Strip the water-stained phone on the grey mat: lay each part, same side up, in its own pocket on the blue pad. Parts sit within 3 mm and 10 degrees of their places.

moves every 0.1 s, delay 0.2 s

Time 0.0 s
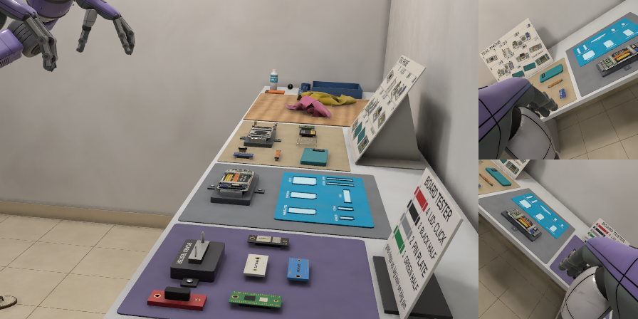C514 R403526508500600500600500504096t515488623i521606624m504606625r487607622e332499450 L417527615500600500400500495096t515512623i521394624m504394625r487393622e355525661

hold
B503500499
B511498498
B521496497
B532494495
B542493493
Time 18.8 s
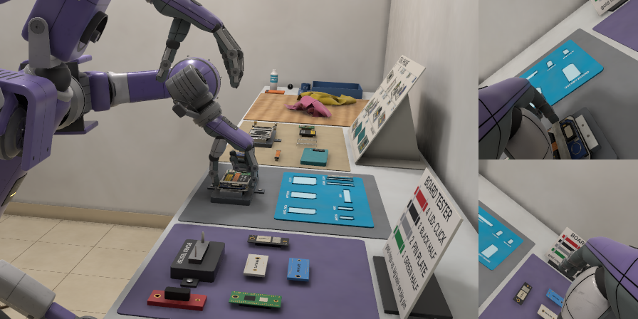C514 R484526481500600500600500494096t515488623i521606624m504606625r487607622e407499432 L500588543502600500401502514040t515491624i515417625m506456574r490459565e472546622

Lt501500500
Li500501500
Lt501493500i501508500m500500499r500500499
Lm500500498r500500498
Lt501492500m500500497
Lt500492500i500507500r500500498
Lt500491499i500508499m500500498
Lt501490499i501510499
Lt501489499i501511499m500500498r500500499
Lt501487499i501513499
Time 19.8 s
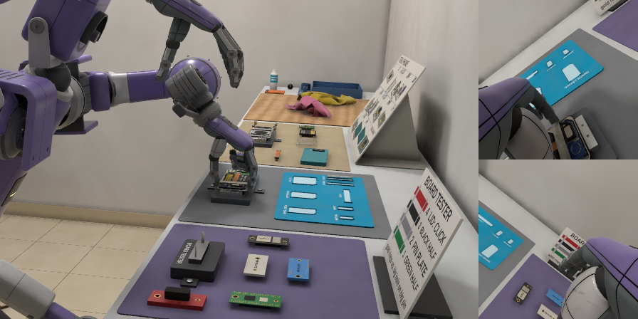C514 R484526481500600500600500494096t515488623i521606624m504606625r487607622e407499432 L500588543502600500401502514036t515488624i515419625m506456570r490459562e472546622

Lt501486499i501514499r500499498
Lt501485498i501515498m500500499
Lt501483498i501516498m500500499
Lt501482498i501518498r500500499
Lt501481498i502519498m500500499
Lt501480497i502520497m500500499r500500499
Lt502479497i503521496
Lt501477497i502522496m500500499r500500499
Li502523496m500500499
Lt502475496i502524496m500500498
Lt502474495i503525495r500499499
Lt502473495i503527495
Lt502472494i503528494r500499499
Lt502471494i502529493m500499499r500500499
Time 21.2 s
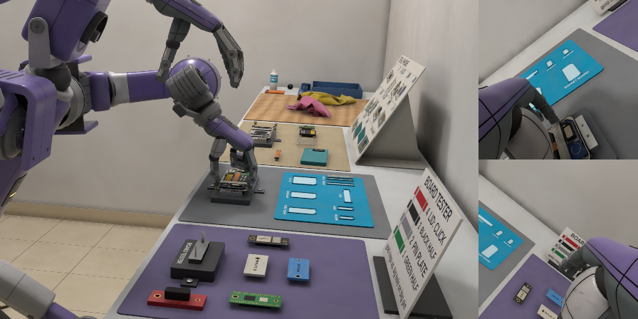C514 R484526481500600500600500494096t515488623i521606624m504606625r487607622e407499432 L500588543501600500401501514035t515487624i515420625m506456565r490458558e472546622

Lt502470494i503530493
Lt502469493i503531492r500500499
Lt503468493i504532492m500500499
Lt503466492i504533491r500499499
hold
Lt503465491i504535490m500500499
L500500500
L500499500
L500497500
L500496500
L500495500
L500494500
L500493500
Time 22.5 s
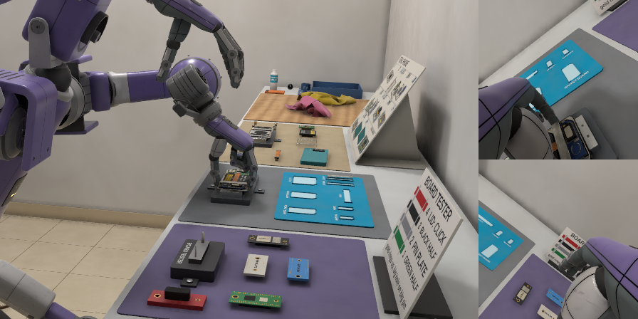C514 R484526481500600500600500494096t515488623i521606624m504606625r487607622e407499432 L500587543501600500401501514034t515487624i514420625m506455563r490457557e472546622

L500493500
L500496500
L500495500
L501492501
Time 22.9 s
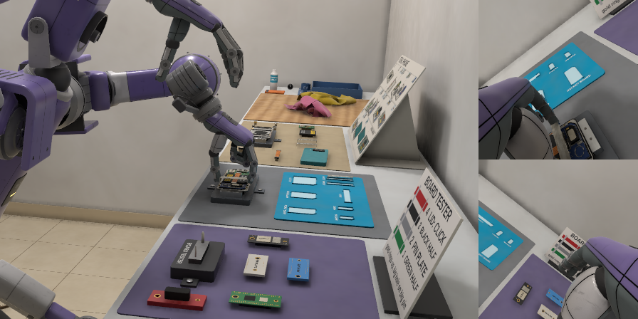C514 R484526481500600500600500494096t515488623i521606624m504606625r487607622e407499432 L500585543502600500401502514035t515487624i514420625m506455563r490457557e472545622

L504488502e498491503
L512488506
L524491511
L535495516
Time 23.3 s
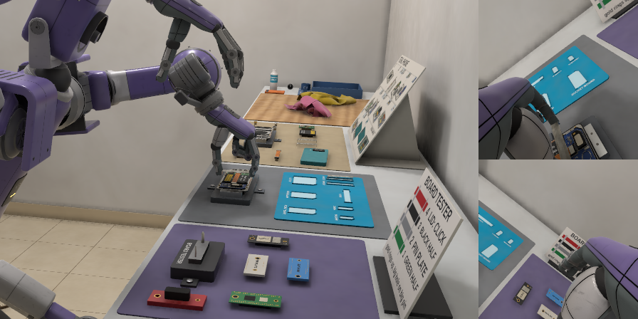C514 R484526481500600500600500494096t515488623i521606624m504606625r487607622e408499432 L503580544502600500401502514035t515487624i514420625m506455563r490457557e471542623

L543498519
L547500521
L548502521e498503504
L548503521t501465491i505535491m500500499r500500499e499502502
